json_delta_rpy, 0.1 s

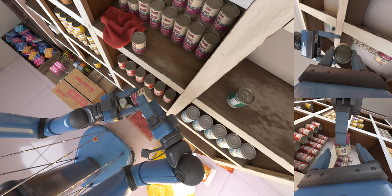R 482 -185 1267, 38 91 -16, -37 31 88, 80. L 472 -147 1249, 79 -57 23, 59 81 -3, 53. Camera 382 -252 1698, 24 17 -95, 62 -79 1

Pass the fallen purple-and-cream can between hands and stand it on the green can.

{"right": {"position": {"x": 5.3, "y": 12.2, "z": -2.4}}, "left": {"grip": 0.46}}
